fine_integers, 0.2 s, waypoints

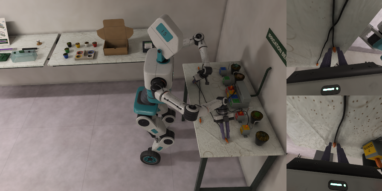R 539 -406 25, 19 -57 -80, 95 32 0, 23. L 342 169 23, -27 46 -85, -86 -52 0, 23. Base. Camera 171 -1424 1426, -13 70 -71, 99 13 -6
53939,-40591,2458,14981,20926,-5004,2282,34212,16941,2335,-24205,13663,6947,2282,0,0,0

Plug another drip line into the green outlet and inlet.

54028,-40842,1578,14871,20983,-4932,0,34108,17125,1458,-24204,13674,6930,0,2,-4,3
